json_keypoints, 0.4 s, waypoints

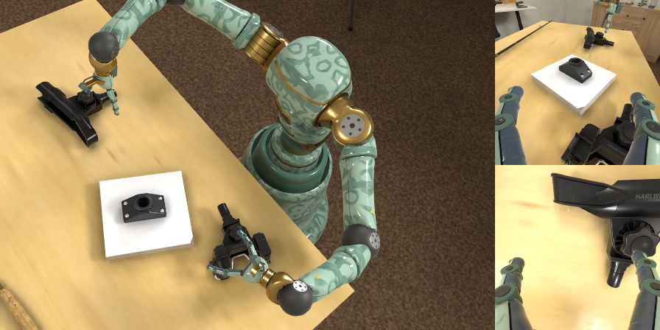R 496 -298 109, 19 5 -98, 21 -98 -1, 83, tips 0 -50 96, 0 49 96. L 511 216 178, 20 -95 -24, -98 -21 0, 83, tips 0 50 96, 0 -49 97. Camera 790 414 1113, -41 -30 -86, -76 64 14
{"right": {"points": [473.5, -304.3, 226.5, 485.3, -247.9, 109.3, 507.4, -348.7, 108.5], "thumb": [0.0, -49.8, 96.3], "index": [0.0, 49.4, 96.4]}, "left": {"points": [487.2, 329.7, 207.5, 460.9, 205.2, 178.1, 561.8, 226.5, 178.6], "thumb": [0.0, 49.5, 96.1], "index": [0.0, -49.2, 96.6]}}

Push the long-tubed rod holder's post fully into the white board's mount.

{"right": {"points": [497.1, -372.6, 215.3, 510.7, -320.0, 96.5, 513.3, -423.1, 95.9], "index": [0.0, 50.1, 96.4]}, "left": {"points": [487.1, 329.5, 207.6, 460.8, 205.0, 178.4, 561.8, 226.3, 178.9], "thumb": [0.0, 49.4, 96.1], "index": [0.0, -48.8, 97.0]}}
